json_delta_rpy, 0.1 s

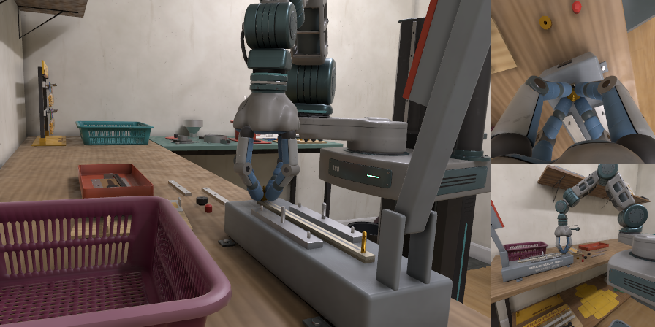R 482 125 86, 0 0 -100, -23 97 0, 13, tips 0 -16 156, 17 0 156, 0 16 157, -15 0 157. Camera 871 664 230, -54 -83 -15, -84 54 3

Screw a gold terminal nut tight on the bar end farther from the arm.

{"arm": {"position": {"x": -0.4, "y": 0.2, "z": -0.1}, "rotation": {"roll": 0.2, "pitch": -0.1, "yaw": -11.8}, "grip": 0.00}}
